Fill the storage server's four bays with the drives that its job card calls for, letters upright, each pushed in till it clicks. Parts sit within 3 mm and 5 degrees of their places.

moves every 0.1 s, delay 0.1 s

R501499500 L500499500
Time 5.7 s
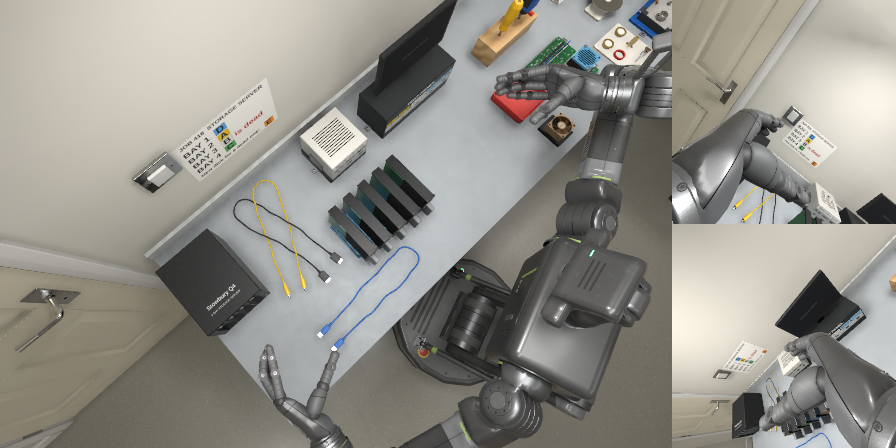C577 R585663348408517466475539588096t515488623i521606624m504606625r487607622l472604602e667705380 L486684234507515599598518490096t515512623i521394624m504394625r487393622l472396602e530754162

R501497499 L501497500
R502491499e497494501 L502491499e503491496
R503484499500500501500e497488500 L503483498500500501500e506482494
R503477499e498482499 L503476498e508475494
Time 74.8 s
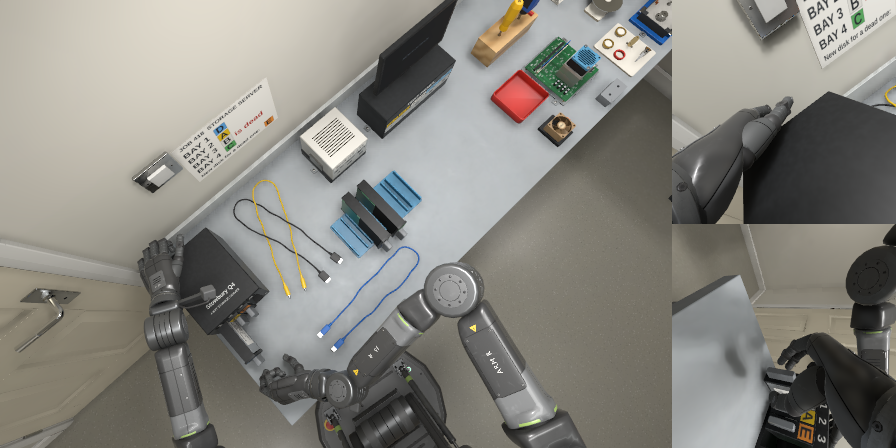C577 R466753222452571552426500432041t515519624i524574625m506575626r490540566l478539560e556682263 L405742284496594533550530419000t565404580i523420605m505416611r487422606l468431591e440715173

R488501513
R486499516
R482499523
R478499528
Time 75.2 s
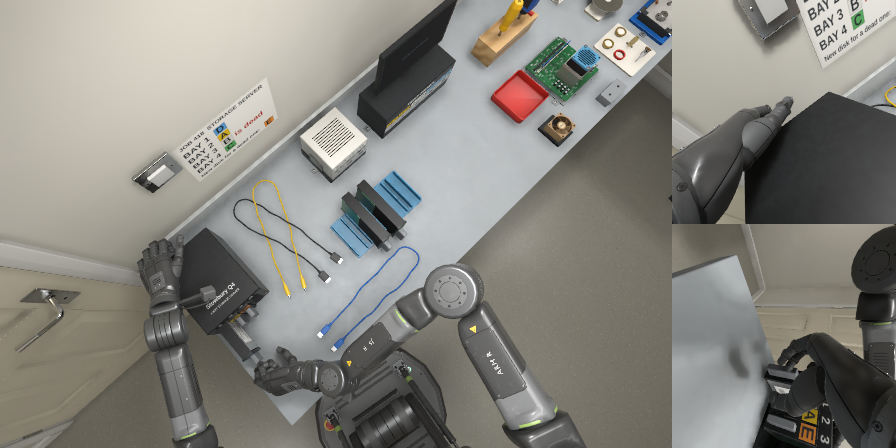C577 R461754226451571551427500431039t515519624i524574625m507571623r490540566l478539560e556683263 L405742283496594533550531419000t565404580i523420605m505416611r487422606l468431591e440715173

R477500529m499505503
R478501526m499505502
R480500524
R482498522m500504502
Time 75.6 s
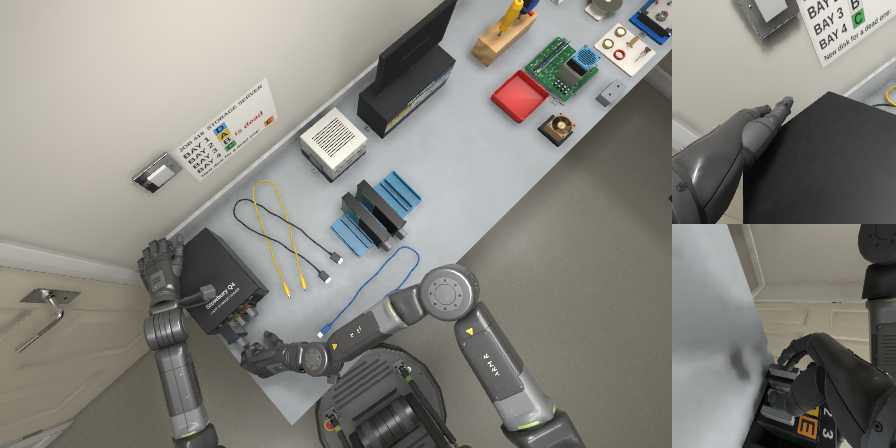C577 R453754236451571551427500432040t515519624i524574625m506574625r490540566l478539560e553681262 L405742284496594533550530419000t565404580i523420605m505416611r487422606l468431591e440715173

R485498517
R488498514
R491498513 L502499499501501500500
R493498512 L503499498
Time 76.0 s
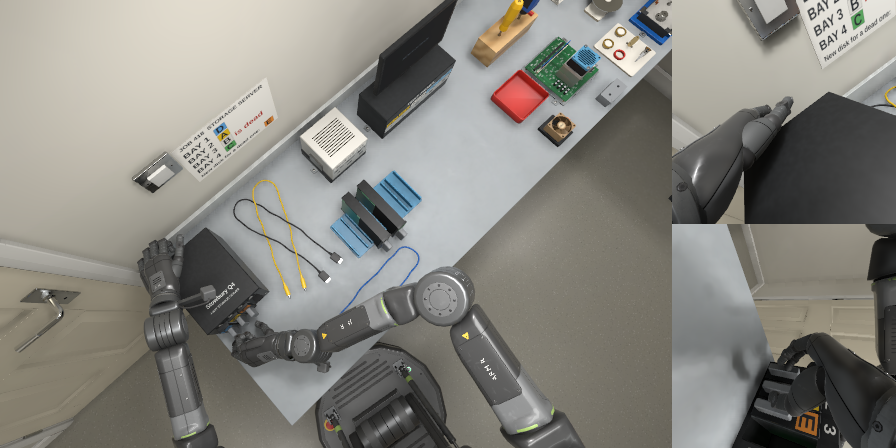C577 R447754242452571551427500432040t515519624i524574625m507574625r490540566l478539560e550679260 L405742284496594533550531419000t565404580i523420605m505416611r487422606l468431591e440715173

R496499509m498504502 L504499497
R496499509 L504499496
R495499511 L504500496
R494499512m497505503 L503500497
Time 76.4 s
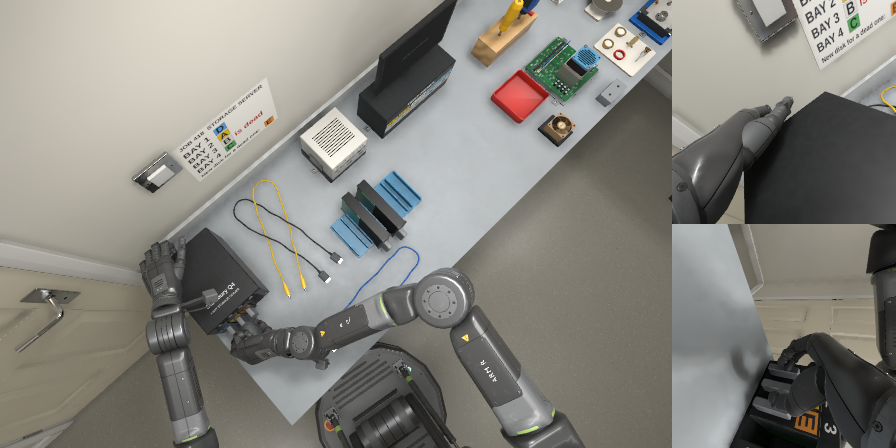C577 R447754242451571550428499431040t515519624i524574625m508573624r490540566l478539560e549679260 L406741282496594534550531419000t565404580i523420605m505416611r487422606l468431591e439716172

R493499514 L503500497
R493498515m496506503 L503500498
R493498517m496507504 L503500498i500502499l501503499
Rm496508504 Li500503499
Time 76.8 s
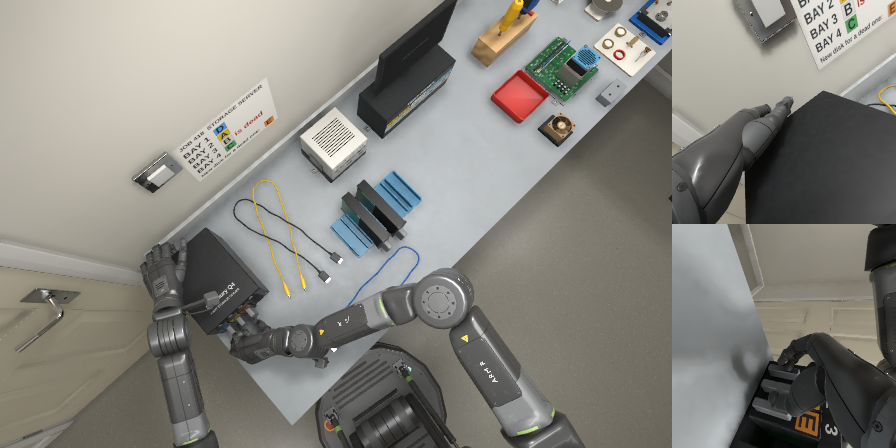C577 R446754242450571549429499430039t515519624i524574625m508572624r490540566l478539560e549679260 L407741281496594534549531419000t565404580i523417606m505416611r487422606l468429592e439717170

Rm495509505 Li500504499
Li500505499l501505498
Rm494510505 L502500500500499500500l501506498
Rm494511505 Li500506498
Li500506498l501506498
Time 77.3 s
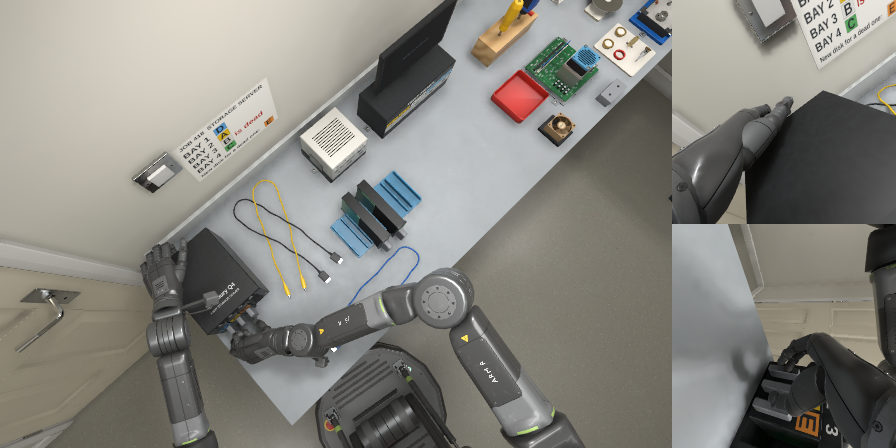C577 R446754242450572549429499429039t515519624i524574625m507572624r490540566l478539560e549679260 L407741281497594533550530419000t565404580i523417606m505416611r487422606l468429592e439717170

R495497513t500502500m498504503 L501500500i500506498l501507498
R500497507t501508499i500496500m499499501r500500499l500500499 L499500502i500506498
R506497500t501518496i499492498m499494499r500500497l501500497e504498502 L498500504i500506498
R514495492t502526493i499487497m499488497e507499504 L497500504l501505498
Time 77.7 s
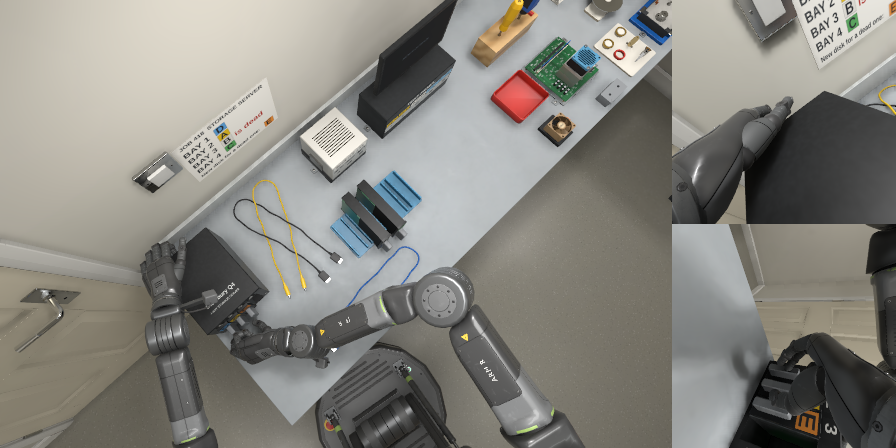C577 R447754242451571550428500430034t516524624i523572625m507573625r490540565l478539559e550679260 L406742282497594533550530419000t565404580i523421604m505416611r487422606l469433591e439716171

R524490487i499489498m499487497r500500497l501501497 L498499503l500502499
R535484485t499486503i501505502m500505502r500500502l500500502 L499498503i500498501l500498501
R543478495r500500502l500500502 Li500496502l499496502
R547478507499500499500 L501497501l499496501
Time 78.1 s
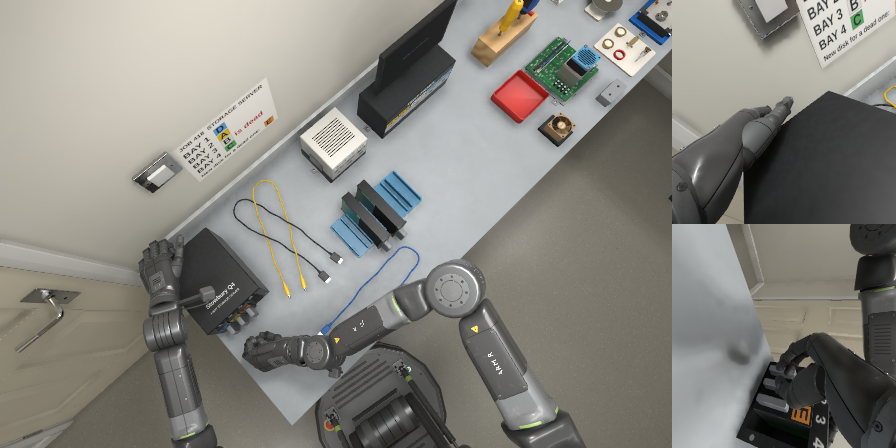C577 R457750238452570552427500432017t516535622i523566625m506566624r490540564l479540558e555677263 L405742284497594533550531419000t565404580i523423604m505416611r487422606l469435590e439715173

R547480521r500500502l500500501
R543483532498500498500 Li500499500l500499500
R541486538498500498500e545471507
R539486540498501498500e545471504
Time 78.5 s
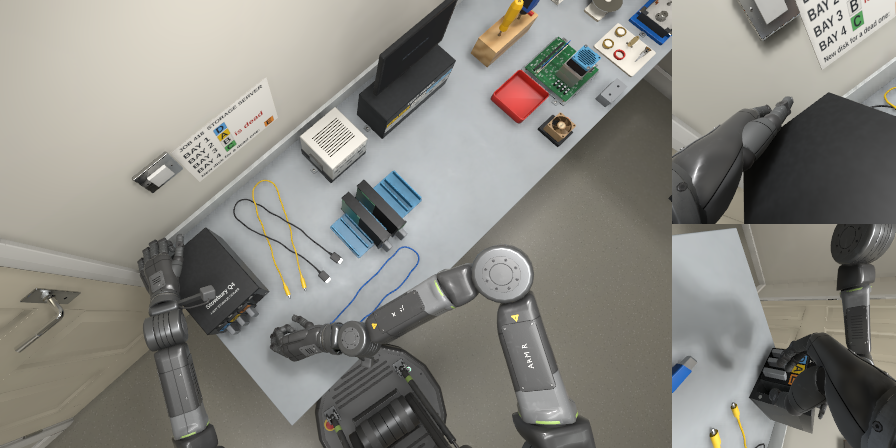C577 R474742247453572551427500432034t515522624i524571626m506571625r490540566l479539559e573669269 L405742284497594534550531419000t565404580i523420605m505416611r487422606l468432591e440715173

R540487539498501498500e542472500
R539485539498501498500e540472497
R539487539498500498500e536472494
R538486539498500498500
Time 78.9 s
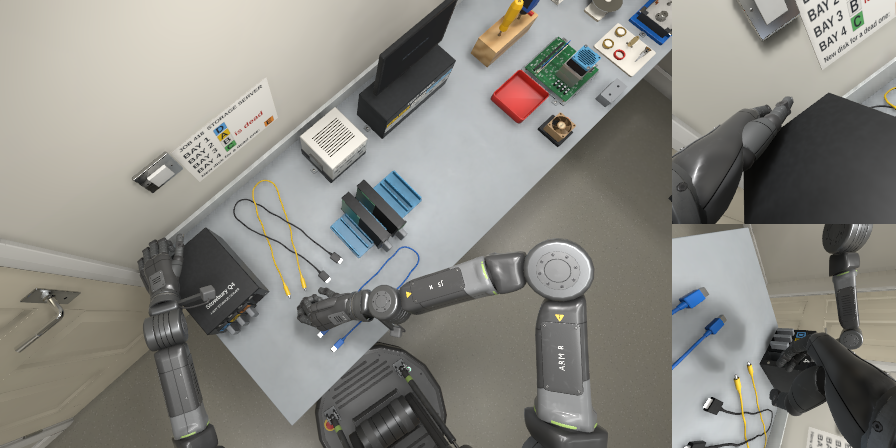C577 R490737263455574549426499433034t515522624i524571626m506571625r490540566l479539559e591659269 L405742284497594534550531419000t565404580i523420605m505416611r487422606l468432591e440715173

R535488536498500498500
R527490528
R521492521499501499500
R518492519e511489494
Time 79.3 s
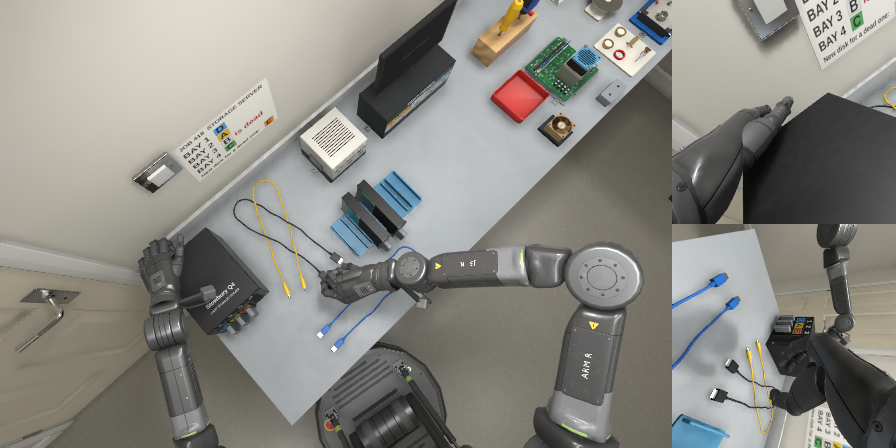C577 R503733276456576547426499432034t515522624i524571626m506571625r490540566l479539559e602649266 L405742284496594534550531419000t565404580i523420605m505416611r487422606l468432591e440715173

R523491523499500499500e519497495
R530489530499500498500e528503495
R537489537499501497500e533509495
R538490541499501498500e532515496
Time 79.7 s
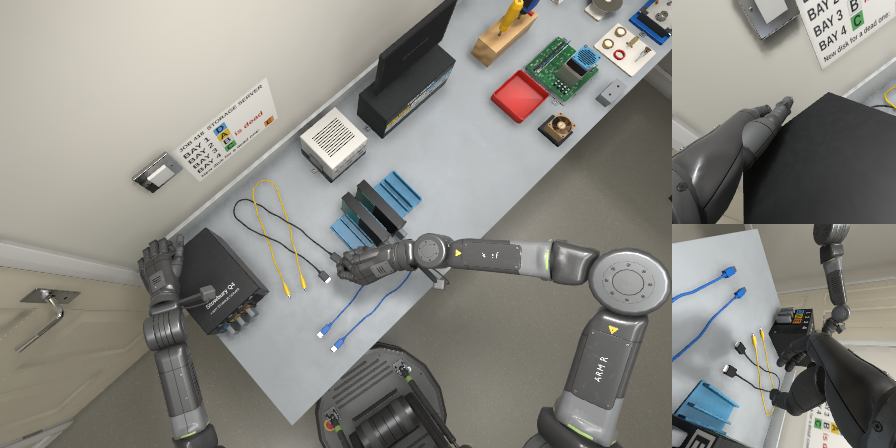C577 R513730287457578546426499433034t515522624i524571626m506571625r490540566l479539559e610647264 L405742284497594534550531419000t565404580i523420605m505416611r487422606l468432591e440715173

R537493543498500498500e527521498
R533497544e521526500
R529501543e513529503
R523504538500501499500e507528504
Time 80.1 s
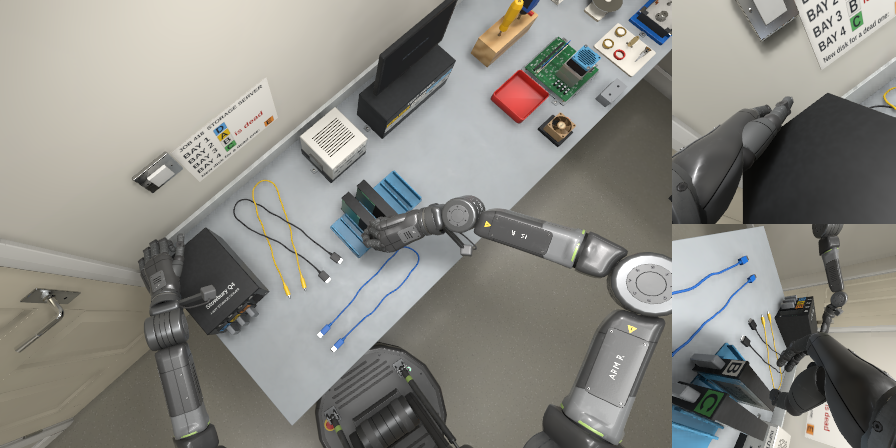C577 R528728304459579544426499433034t515522624i524571626m506571625r490540566l479539559e622655262 L405742284496594533550531419000t565404580i523420605m505416611r487422606l468432591e440715173

R516505530e502523504
R510505520e498516504
R505502511e497509503
R502500504
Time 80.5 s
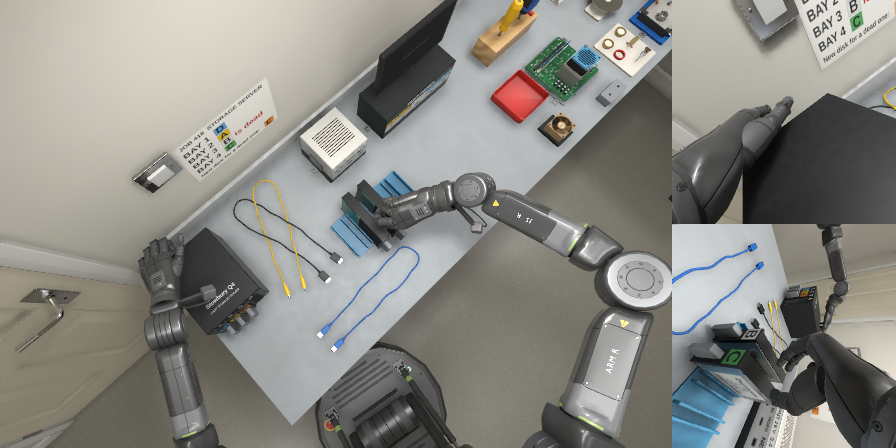C577 R534731316460580544425499433034t515522624i524571626m506571625r490540566l479539559e624664264 L405742284496594534550531419000t565404580i523420605m505416611r487422606l468432591e440715173

hold
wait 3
R498498498 L499499498
L498500498
R498499498
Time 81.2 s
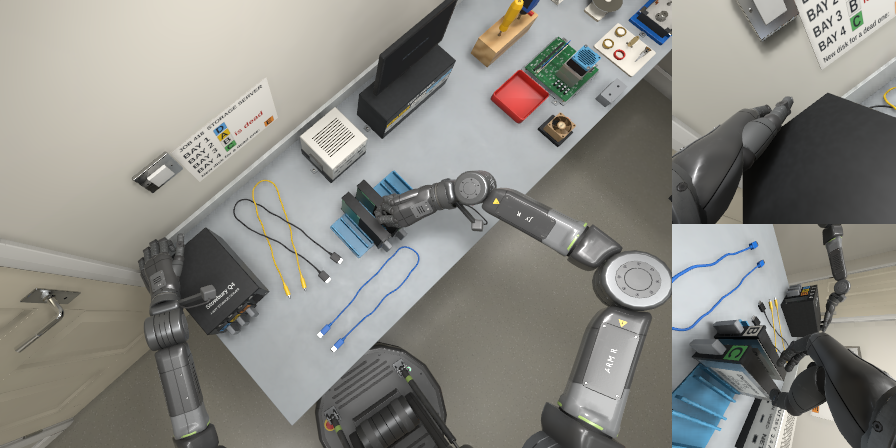C577 R534731316460580545425500433034t515522624i524571626m506571625r490540566l479539559e623665264 L405742284496594533550531419000t565404580i523420605m505416611r487422606l468432591e440715173

hold
hold
hold
R498506501499499501500
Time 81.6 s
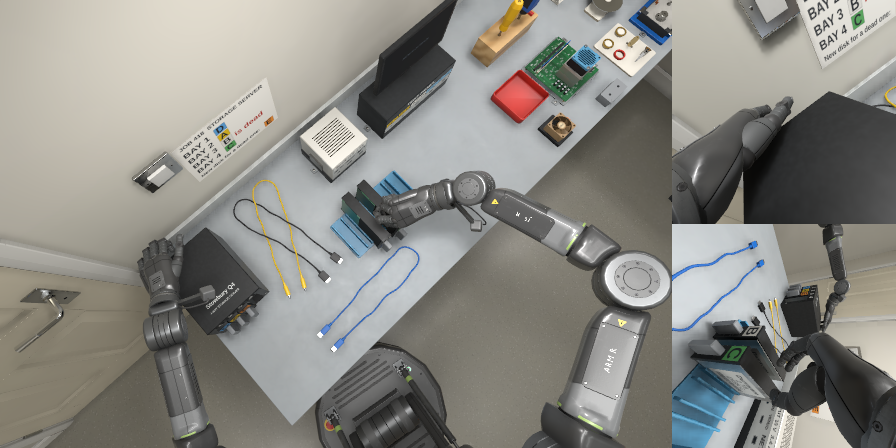C577 R534731316460580545425500433034t515522624i524571626m506571625r490540566l479539559e623665264 L404742284496594533550531419000t565404580i523420605m505416611r487422606l468432591e440715173

R496513503498499502500
R495518504498499503500
R495517504498500502500
R498514504
